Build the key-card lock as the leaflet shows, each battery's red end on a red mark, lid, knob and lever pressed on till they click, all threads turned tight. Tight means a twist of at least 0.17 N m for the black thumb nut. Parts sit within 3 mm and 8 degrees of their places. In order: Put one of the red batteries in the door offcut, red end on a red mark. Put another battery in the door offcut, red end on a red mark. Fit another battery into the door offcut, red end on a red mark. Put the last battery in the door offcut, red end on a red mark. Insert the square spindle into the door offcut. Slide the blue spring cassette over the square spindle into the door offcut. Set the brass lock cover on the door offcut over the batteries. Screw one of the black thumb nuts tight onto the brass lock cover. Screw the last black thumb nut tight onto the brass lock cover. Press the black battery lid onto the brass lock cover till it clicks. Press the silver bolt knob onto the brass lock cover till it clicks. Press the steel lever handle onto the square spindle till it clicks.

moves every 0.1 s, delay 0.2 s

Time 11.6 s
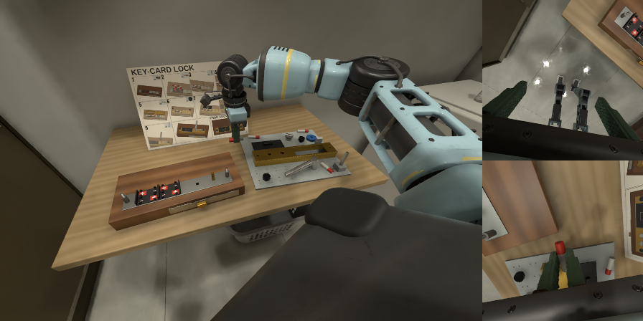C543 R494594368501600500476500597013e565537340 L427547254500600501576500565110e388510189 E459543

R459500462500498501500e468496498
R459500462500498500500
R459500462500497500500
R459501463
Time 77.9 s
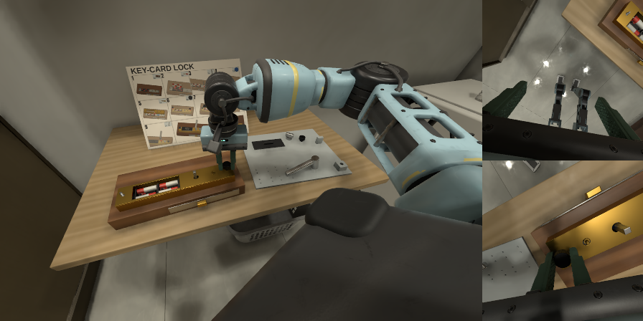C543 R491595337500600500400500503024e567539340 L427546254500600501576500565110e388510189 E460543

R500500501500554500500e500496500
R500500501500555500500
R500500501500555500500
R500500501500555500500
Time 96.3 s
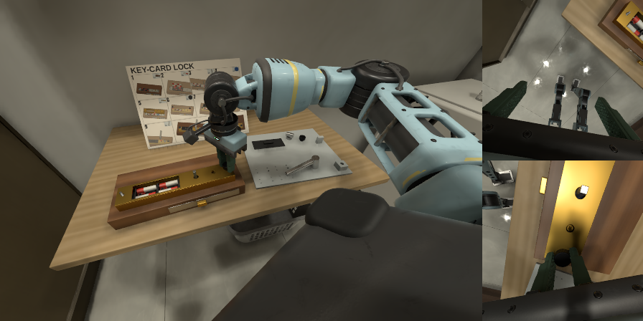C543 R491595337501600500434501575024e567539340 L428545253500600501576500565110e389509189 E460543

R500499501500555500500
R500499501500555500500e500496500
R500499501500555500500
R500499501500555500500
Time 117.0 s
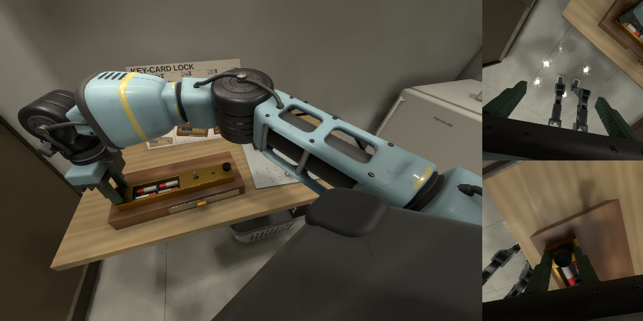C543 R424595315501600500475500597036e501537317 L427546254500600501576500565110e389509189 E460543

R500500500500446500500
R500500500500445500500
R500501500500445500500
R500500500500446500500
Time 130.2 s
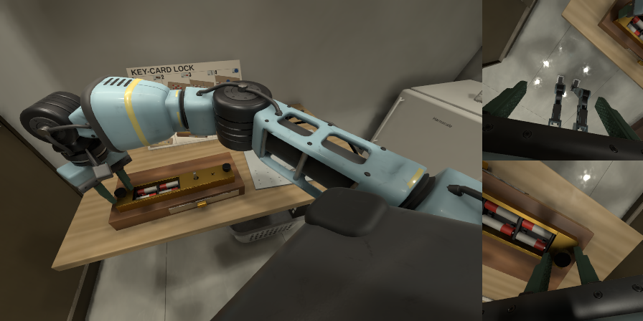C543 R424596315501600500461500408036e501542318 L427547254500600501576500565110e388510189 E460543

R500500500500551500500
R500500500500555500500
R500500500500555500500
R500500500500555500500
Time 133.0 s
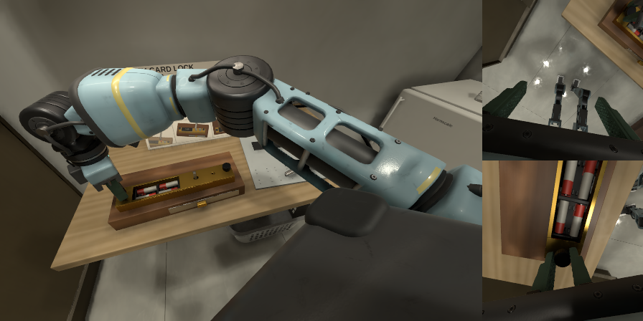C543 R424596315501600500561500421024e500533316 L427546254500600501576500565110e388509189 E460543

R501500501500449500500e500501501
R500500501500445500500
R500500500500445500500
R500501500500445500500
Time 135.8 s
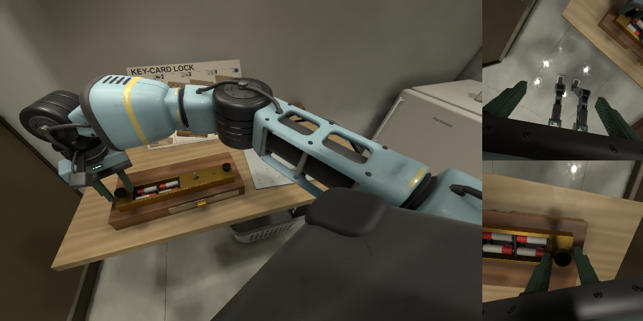C543 R424596315500600500422500437036e501540318 L427547254500600501576500565110e388509189 E460543

R500500500500551500500
R501500500500551500500
R501500500500551500500e500495500
R501500500500552500500
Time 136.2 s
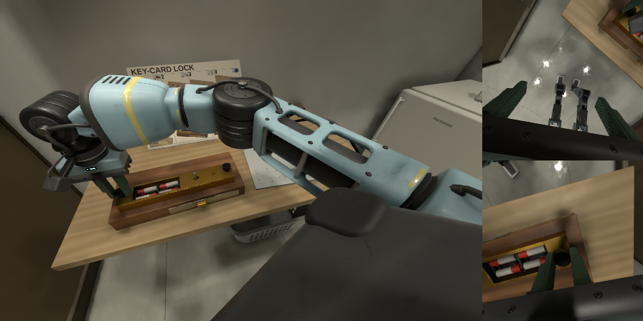C543 R424596315500600500401500484023e501540318 L427547254500600501576500565110e388509189 E460543

R501500500500552500500
R501500500500551500500
R501500500500551500500
R501500500499551500500
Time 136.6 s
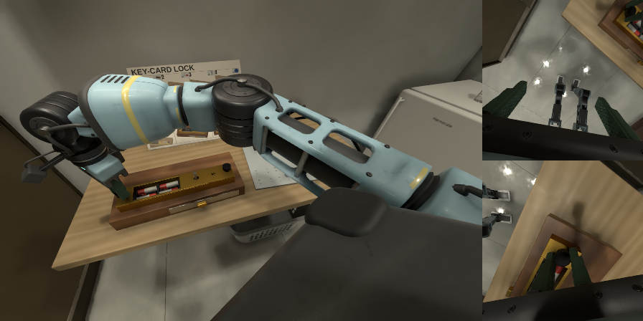C543 R424596315500600500419500558023e501539318 L427547254500600501576500565110e388510189 E460543

R501500500499551500500
R501500500500551500500e501495500
R501500500500551500500
R501500500500552500500
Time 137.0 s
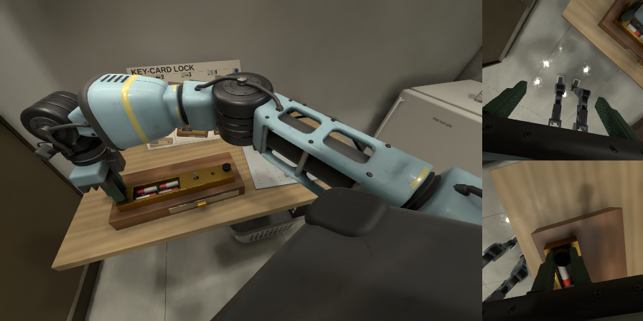C543 R424596315500600500482500598023e501539318 L427547254500600501576500565110e388510189 E460543

R501500500499552500500
R501500500499551500500
R501500499499551500500
R501500499499551500500
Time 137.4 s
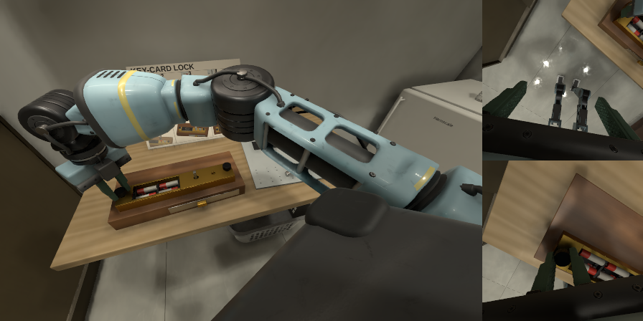C543 R424595315500600501557500582023e501536317 L427546254500600501576500565110e389509189 E460543

R501500499499551500500
R501500499499551500500e499492499
R500500499499551500500
R500500499500548500500
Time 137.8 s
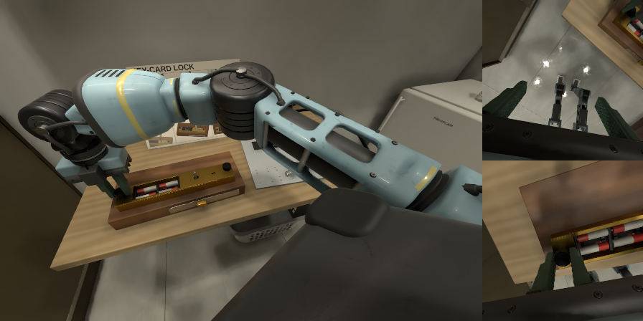C543 R424595315500600501598500519023e501535317 L427546254500600501576500565110e389509189 E460543

R500500500500531500500
hold
R501499501500503500500
hold
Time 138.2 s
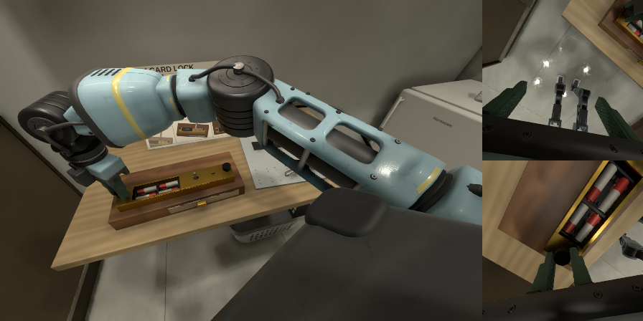C543 R424596315500600501591500458024e501533316 L427546254500600501576500565110e389509189 E460543

hold
R501499501500501500512
hold
hold
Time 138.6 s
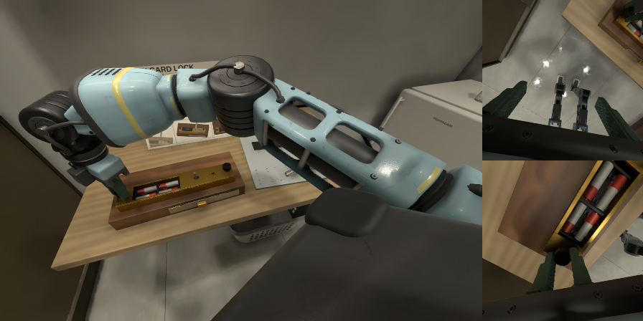C543 R424596315500600500590500456024e501533316 L427546254500600501576500565110e389509189 E460543

hold
hold
R500494499
R502487501500499500500
R511481508500493500500
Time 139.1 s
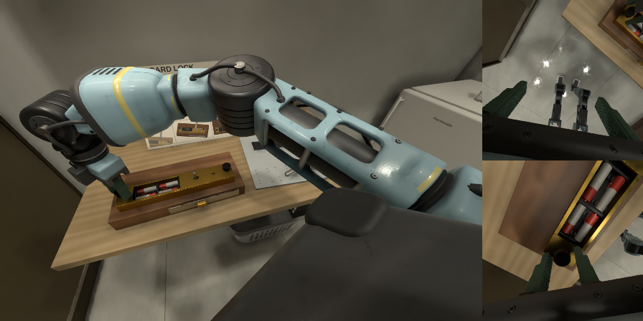C543 R424595315500600500590500456036e501533317 L427546254500600501576500565110e389509189 E460543

R523481516500485500500
R534487524500479500500
R540495529500476500494
R543499531500475499500
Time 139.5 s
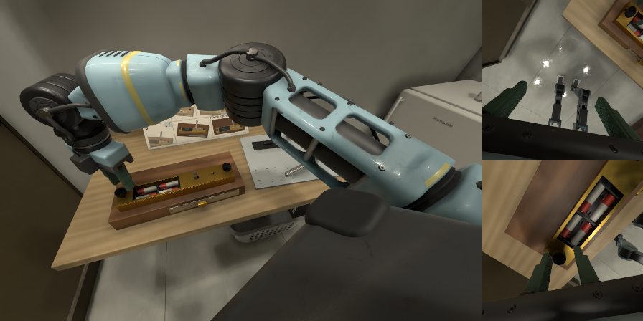C543 R430588319500600500594500466036e506529320 L427546254500600501576500565110e389509189 E460543

R543500530500475499500
R542500530500475500500
R543500530500475500500
R543500530500475500500
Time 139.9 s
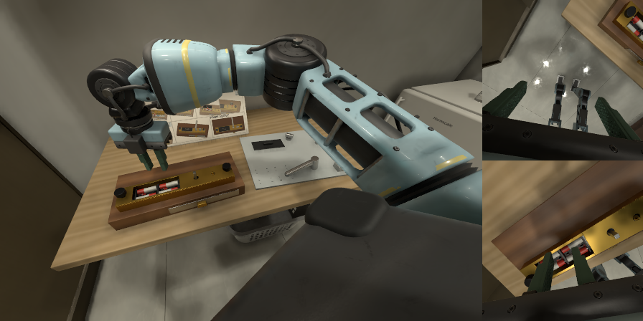C543 R448587331500600500600500503030e524528331 L427546254500600501576500565110e388509189 E460543

R543500530500475500500
R543500530500475499500e541501507
R543500531500475499500
R543500531500475500500
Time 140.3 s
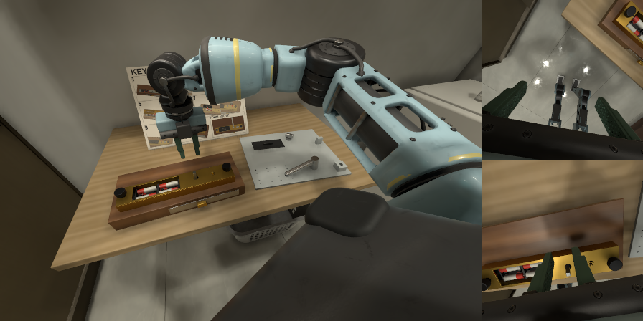C543 R467587344499600500592501540030e543530338 L427546254500600501576500565110e388509189 E460543

R543501530500475500500
R543501530500475499500
R543501530501475500500
R543503530501475500500
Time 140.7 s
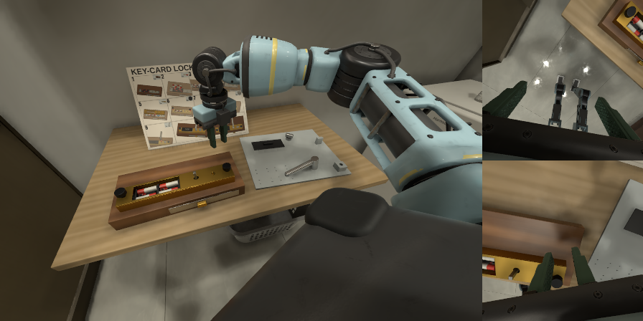C543 R486587358500600499570501571030e560532339 L427546254500600501576500565110e388509189 E460543

R542507529500474499500e527504496
R541513529500474499500
R540517529500474500500
R538522527500474500500
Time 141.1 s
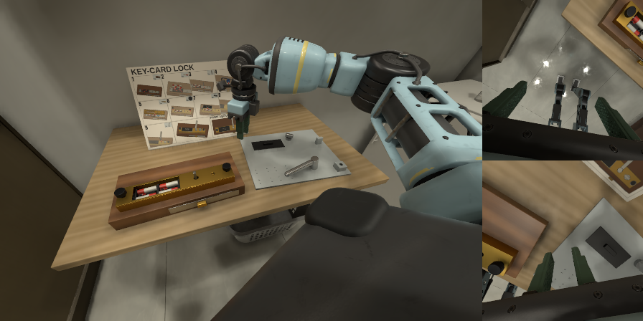C543 R504589371500600499538501592030e574535338 L427547254500600501576500565110e388509189 E460543

R533523524500476500500
R527522519500480500500
R521519514501484500500
R513513509501489500500
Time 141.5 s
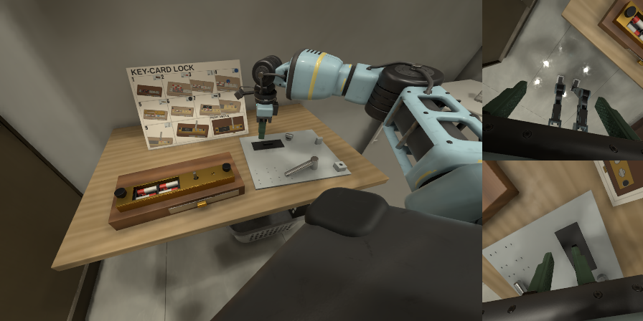C543 R521598383500600499501501600030e582540337 L427547254500600501576500565110e388510189 E460543

R508508505500494500500
R503503503
R501501501
hold
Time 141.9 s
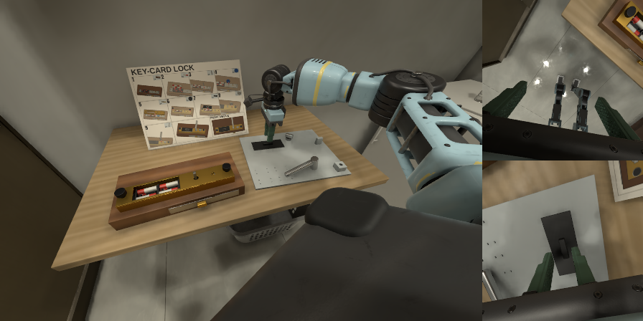C543 R528604387500600499483501599030e584543336 L427547254500600501576500565110e388509189 E460543

hold
R500508500500499499500
R500516500
R500518500
R500514500
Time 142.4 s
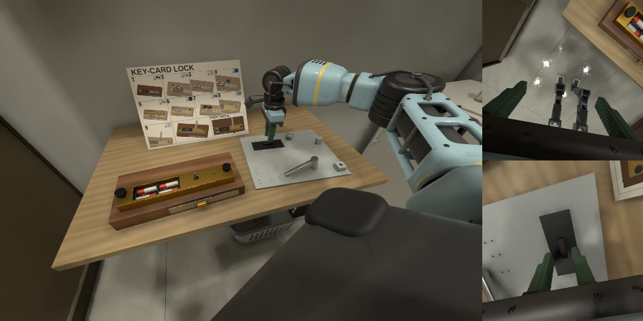C543 R528606387500600499483501598030e584543336 L427547254500600501576500565110e388509189 E460543

R500508500
hold
hold
R500500500501500500470
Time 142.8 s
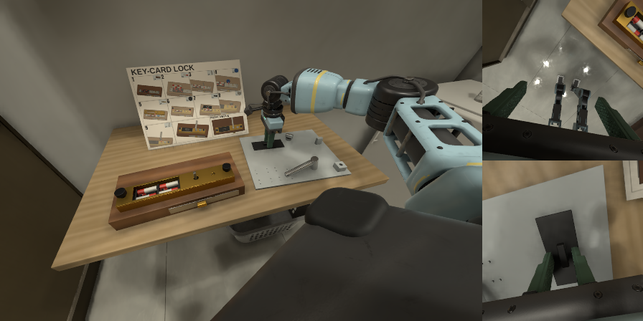C543 R528612387501600499482501598030e584545337 L427547254500600501576500565110e388509189 E460543

hold
hold
hold
hold
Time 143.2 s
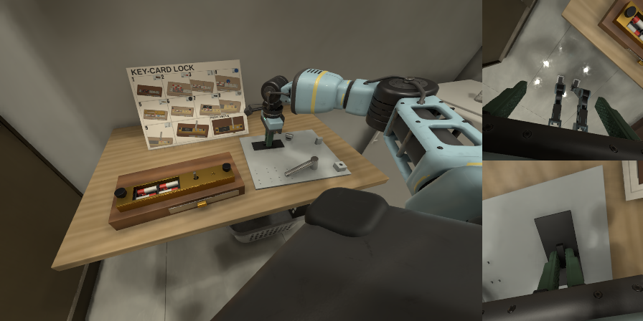C543 R528612387501600500482500598011e584545337 L427547254500600501576500565110e388509189 E460543

hold
R499493499
R497485498e500493500
R487477491500499500500e498489500
R477472482e495487501
